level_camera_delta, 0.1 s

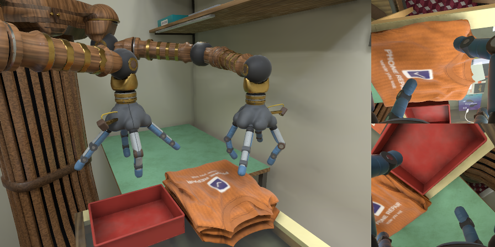R -169 299 645, 0 100 0, -43 0 90, 129, tips 0 -75 179, 146 0 158, 0 74 179, -146 0 157. L 210 326 709, 0 100 0, 89 0 -45, 94, tips 0 57 179, 142 0 161, 0 -58 179, -145 0 158. Base. Camera 1377, -1 28 96, 100 3 0

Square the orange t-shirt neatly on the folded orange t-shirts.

R500500500500500500501t500500500i500500500m500500500r500500500 L501505503500504500478t500488500i504500496m500513500r499500499 B500500500
